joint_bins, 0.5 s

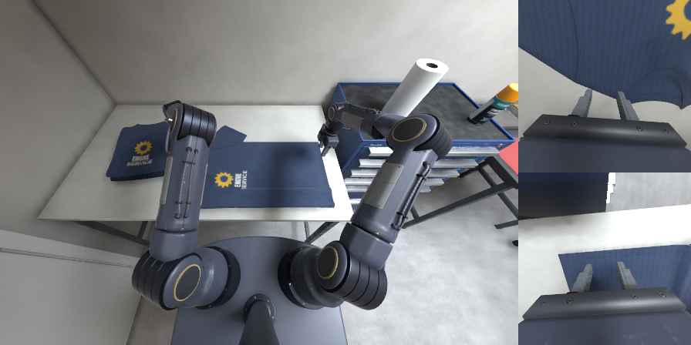R joints 20 53 19 68 -39 63 -80, 592 -309 883, 0 1 -100, -100 0 0, 46. L joints -18 67 -63 67 -139 -65 55, 592 316 885, 0 0 -100, -100 0 0, 46. Torso joints 536. Base. Head 0 57. Camera 44 -1 1536, 54 0 -84, 0 -100 0

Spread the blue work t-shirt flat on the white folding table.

129 137 126 126 125 121 129 106 134 133 136 126 127 136 129 106 128 128 128 128 128 128
